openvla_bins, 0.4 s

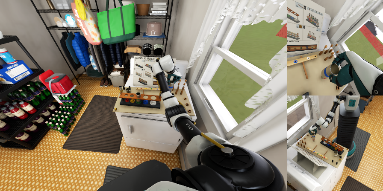R 218 -102 750, 0 72 69, 84 -37 39, 34, tips 15 23 124, 24 72 125, 6 72 125, -10 41 57, -22 42 52. Base. Head -26 43. Camera 1558, 0 -73 -69

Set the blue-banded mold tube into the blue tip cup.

81 135 116 128 88 89 52 128 128 128 128 128 128 128 128 128 127 129 127 128 129 127 128 128 128 128 128
